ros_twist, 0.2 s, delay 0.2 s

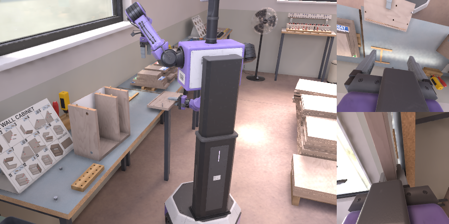R 418 123 836, 62 78 -2, -1 -1 -100, 22. L 459 282 1171, 0 0 -100, -82 58 0, 89. Base. Camera -1482 700 1663, 87 -26 -42, -28 -96 1

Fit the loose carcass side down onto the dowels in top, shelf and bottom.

right_twist: {linear: {x: -0.111, y: -0.031, z: 0.000}, angular: {x: 0.00, y: 0.00, z: 0.00}}
right_gripper: {position: 0.000}
left_twist: {linear: {x: 0.000, y: 0.000, z: 0.000}, angular: {x: 0.00, y: 0.00, z: 0.00}}
left_gripper: {position: 0.089}
cmd_vel: {linear: {x: 0.000, y: 0.000}, angular: {z: 0.00}}
